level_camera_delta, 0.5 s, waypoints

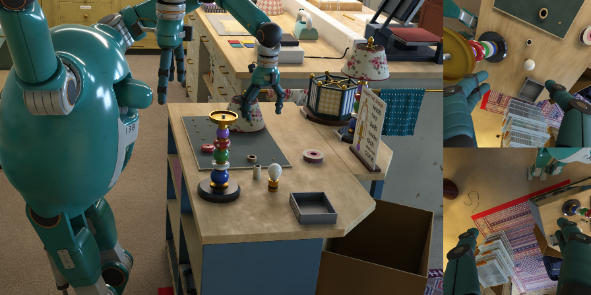R -89 402 1167, 0 100 0, 12 0 99, 126, tips 0 -75 146, 12 74 147, -12 74 147. L 159 619 1600, 1 100 0, 87 -1 49, 94, tips 0 56 146, 12 -55 146, -12 -55 147. Base. Camera 1651, 2 42 91, 100 -6 0

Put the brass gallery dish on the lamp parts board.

R500499500 L392469480500500501499t500500500i500500500m500500500 B500500500
